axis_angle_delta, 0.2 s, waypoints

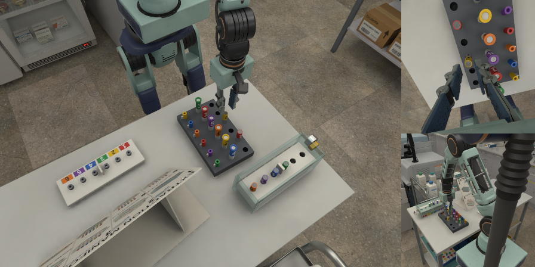R 460 -15 123, 1 0 -100, -5 -100 0, 28. Base. Camera 839 -354 792, -43 28 -86, 54 84 0

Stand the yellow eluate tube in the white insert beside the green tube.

position: -0.1 0.0 -0.1; rotation: -0.65 0.61 0.45 0.6
base: 0.0 0.0 0.0
